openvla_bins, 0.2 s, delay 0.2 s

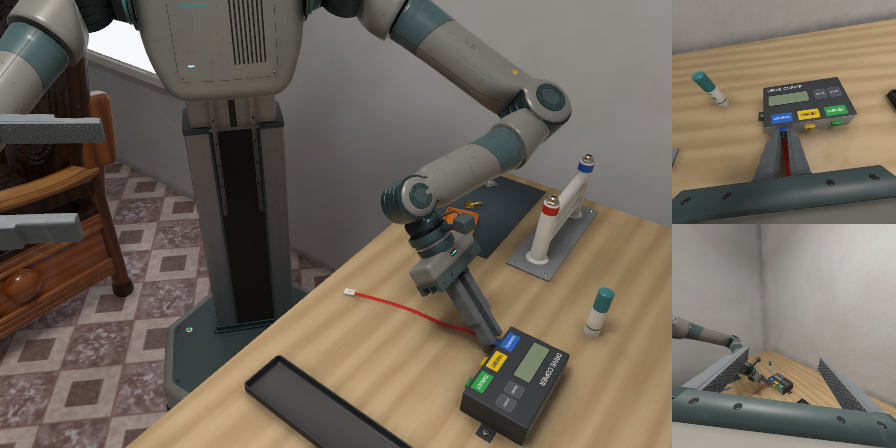R -235 -45 514, 98 -4 18, 15 69 -70, 128. L 252 179 924, 53 84 10, -62 46 -64, 13. Camera 728, 0 -81 -59

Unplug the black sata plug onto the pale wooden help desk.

127 127 128 128 128 128 255 128 123 135 128 128 128 0
